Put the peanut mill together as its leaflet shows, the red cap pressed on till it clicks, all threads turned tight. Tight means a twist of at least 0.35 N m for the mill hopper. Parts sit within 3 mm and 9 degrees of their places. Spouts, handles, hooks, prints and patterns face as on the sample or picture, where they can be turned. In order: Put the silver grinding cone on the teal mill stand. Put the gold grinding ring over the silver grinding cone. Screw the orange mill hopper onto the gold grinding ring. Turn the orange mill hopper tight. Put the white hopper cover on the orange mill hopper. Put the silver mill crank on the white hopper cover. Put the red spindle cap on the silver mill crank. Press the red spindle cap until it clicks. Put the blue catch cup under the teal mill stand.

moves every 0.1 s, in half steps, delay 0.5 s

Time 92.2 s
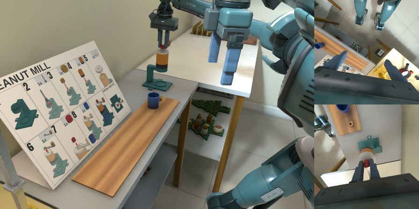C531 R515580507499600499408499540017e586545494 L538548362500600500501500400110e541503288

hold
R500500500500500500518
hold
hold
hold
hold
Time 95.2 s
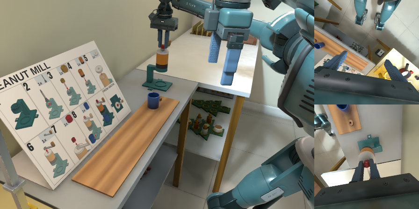C531 R515580507500600500408500540017e586545494 L538548362500600500501500400110e541503288

hold
hold
hold
hold
hold
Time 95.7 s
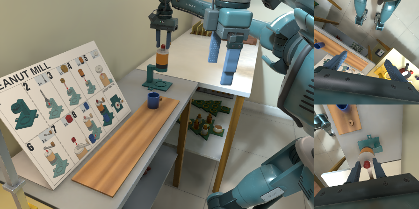C531 R515580508500600500408500540035e586545494 L538548362500600500501500400110e541503288

hold
R501500502500500500464
R503500505
R503500505
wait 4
R497500495
R496500491
R494500490
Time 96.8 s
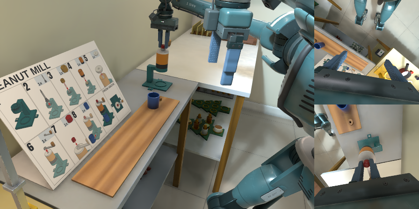C531 R515580508500600500408500540017e586545494 L538548362500600500501500400110e541503288

R496500493
hold
R500500500
R501500502
R501500502
R501500502
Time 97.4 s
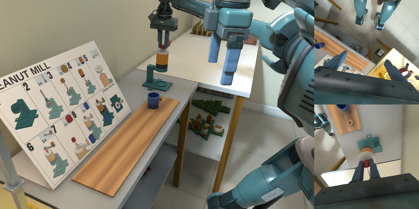C531 R515580507501600501409500540018e586545494 L538548362500600500501500400110e541503288

hold
hold
hold
R500500500500500500518
hold
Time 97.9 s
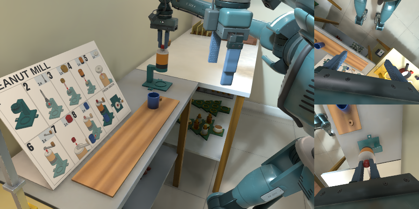C531 R515580508500600501408500540017e586545494 L538548362500600500501500400110e541503288

hold
hold
hold
hold
hold
hold
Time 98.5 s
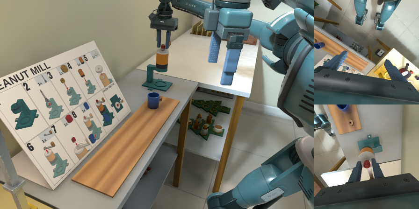C531 R515580508500600500408500540034e586545494 L538548362500600500501500400110e541503288

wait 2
R501486498498500501533
R500476494493502502500
R496476478488506505500
R493488459481508509500
R492504441474510511500
R493520431471512515500
R490530426470514517500
R491534429468514518500
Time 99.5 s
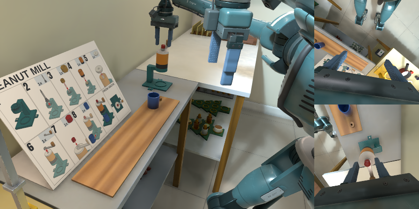C531 R515577507499600497409500541051e586545494 L538548362500600500501500400110e541503288

R491536431468514518500
R490538433470514518500
R490538433472514519500
R490538435471512521500
R491538437471512523500
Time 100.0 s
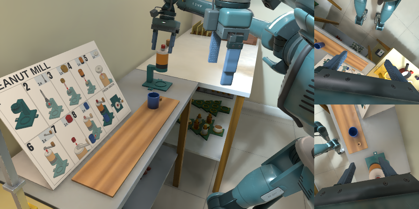C531 R512581488483595472414500551068e594545496 L538548362500600500501500400110e541503288

R490540439471514523500
R490544439471514523500
R489546443473512523500
R491548450474512524500
R493548460475512522500
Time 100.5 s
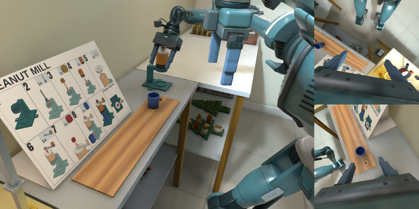C531 R509590473465582454420500560068e603544496 L538548362500600500501500400110e541503288

R494544476481510517500
R496534491488508511500
R499518498
hold
R499500498499500502500
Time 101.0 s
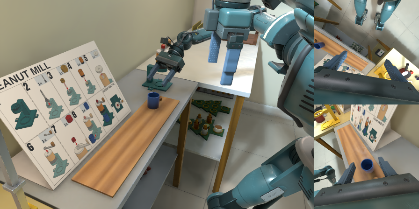C531 R507603457443557441428500570068e607543496 L538548362500600500501500400110e541503288

hold
hold
hold
hold
hold
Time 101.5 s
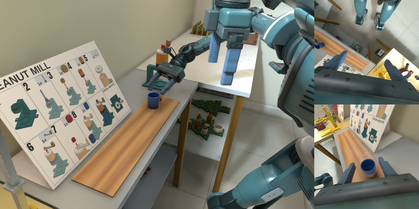C531 R506608456438550440431500572068e606544496 L538548362500600500501500400110e541503288

R497514497
R494530492
R491544489
R489548488
R490546491
R494538492
R497522495
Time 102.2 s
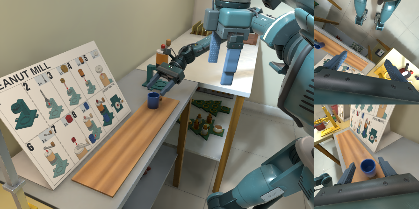C531 R505611455438550440431500572068e604546496 L538548362500600500501500400110e541503288

hold
hold
hold
R500498500500500500475
hold
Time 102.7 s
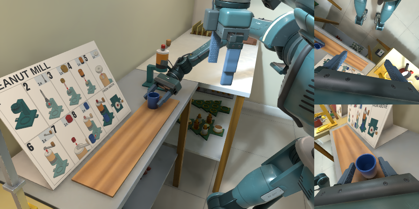C531 R503621453438550440431500572068e598550496 L538548362500600500501500400110e541503288

hold
hold
hold
hold
R499494502500502500494
R499480504500504500500
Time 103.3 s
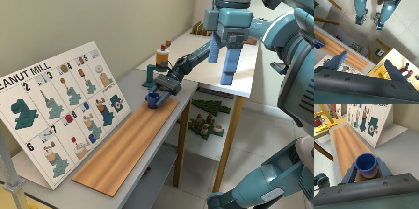C531 R503621453437550440431500572048e598550496 L538548362500600500501500400110e541503288

R508468517500510500500
R523462538500518500500
R540466565500528500500
R553478586500534500500e579462500
R560490596500538500500e585472493
R561498601500538500500
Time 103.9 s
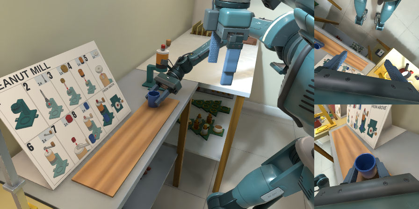C531 R503618453436550441432500574047e599549496 L538548362500600500501500400110e541503288

R564506604500538500500
R562508603500538500500
R558510604500538500500
R550510602501536498500
R533512588501532498500
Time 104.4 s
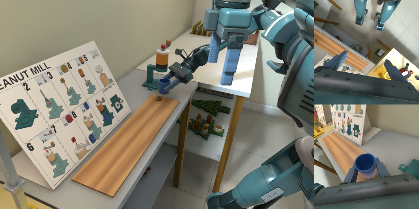C531 R517612476421550464459500591047e621539495 L538548362500600500501500400110e541503288

R511514570502526501500
R490514543502518501500
R477512521500510500500
R477506506
R487502501500502500500
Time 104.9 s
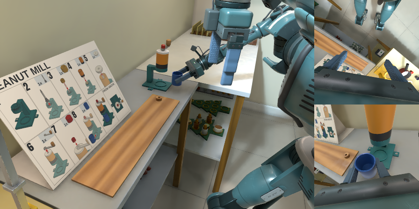C531 R531615502414550491490501600047e635540491 L538548362500600500501500400110e541503288

hold
hold
hold
hold
hold
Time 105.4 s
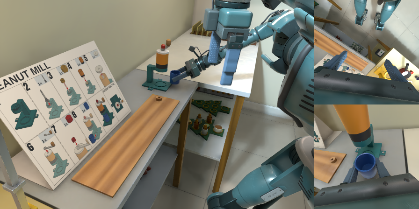C531 R528617508413550499499500600047e633545491 L538548362500600500501500400110e541503288

hold
R487500501
R473500501
R460502501
R454502501
R450500500
R450500500
R460504501
R470506502
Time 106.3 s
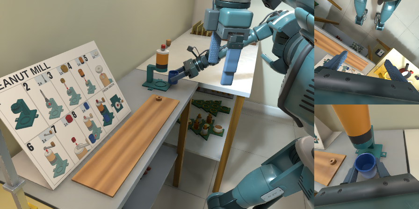C531 R525617508413550499499500600047e631545492 L538548362500600500501500400110e541503288

R485510500
R494510498
R500510500
R500510500
hold
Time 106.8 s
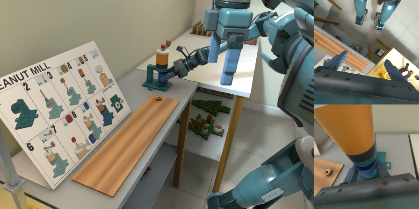C531 R512618508413550499499500600047e619548495 L538548362500600500501500400110e541503288

hold
R502502501
hold
R502502501501500498540
R500502500501500498540
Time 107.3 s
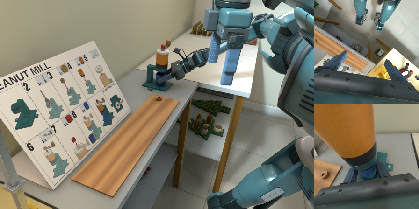C531 R511620508413550499499500600047e618550495 L538548362500600500501500400110e541503288

R500500500500500500540
R498496499499500502540
R502496501500500500540
R510496501500500500533
R523494500
R541486501
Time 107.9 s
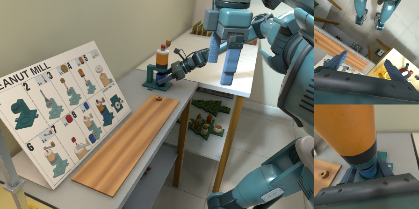C531 R511621508414550499499500600068e618550495 L538548362500600500501500400110e541503288

R558480500
R575476500
R583474501
R579476502
R566480500
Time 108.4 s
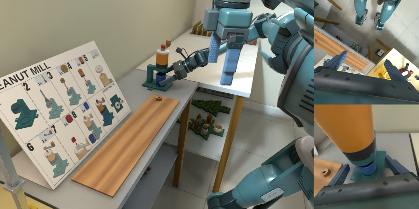C531 R516619508413550499499500600110e623548494 L538548362500600500501500400110e541503288

R548486501
R531490501
R515494500
hold
hold
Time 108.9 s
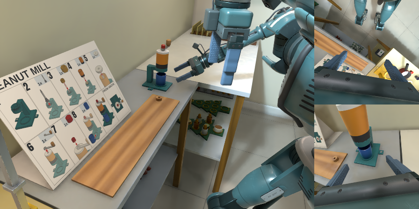C531 R535613508413550500499500600110e640540489 L538548362500600500501500400110e541503288

R500500500
hold
hold
hold
hold
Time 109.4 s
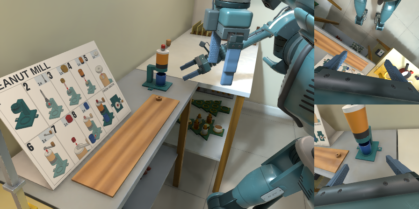C531 R539611508413550499499500600110e643538487 L538548362500600500501500400110e541503288

hold
hold
hold
hold
hold
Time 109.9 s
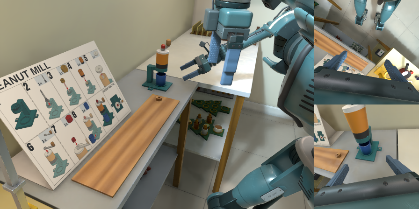C531 R539611508413550499499500600110e643538487 L538548362500600500501500400110e541503288

done
